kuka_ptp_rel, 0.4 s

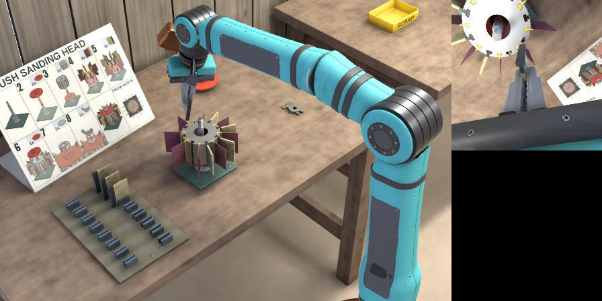R joints -10 -1 97 2 73 30, 680 113 1006, 19 7 -98, 35 93 13, 3. Camera -521 830 2025, 62 -43 -65, -59 -81 -3

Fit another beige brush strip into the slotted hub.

PTP_REL {A1 0.99, A2 0.12, A3 0.80, A4 0.45, A5 -0.96, A6 -2.21}
GRIP(0.5)
